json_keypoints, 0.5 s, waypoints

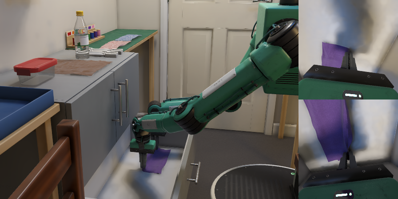R 590 -227 333, -1 0 -100, 100 0 -1, 8. L 604 -30 334, -1 0 -100, 100 1 -1, 2. Base. Camera 258 1330 1127, 21 -92 -32, -97 -23 0
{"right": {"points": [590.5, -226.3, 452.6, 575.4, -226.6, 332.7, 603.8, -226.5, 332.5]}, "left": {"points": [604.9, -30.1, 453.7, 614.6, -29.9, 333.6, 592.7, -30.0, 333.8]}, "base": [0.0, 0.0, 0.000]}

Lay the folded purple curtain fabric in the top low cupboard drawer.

{"right": {"points": [595.1, -226.3, 449.5, 574.7, -226.6, 329.7, 614.1, -226.5, 329.4]}, "left": {"points": [606.4, -30.2, 451.3, 615.4, -29.9, 331.2, 595.4, -30.1, 331.3]}}
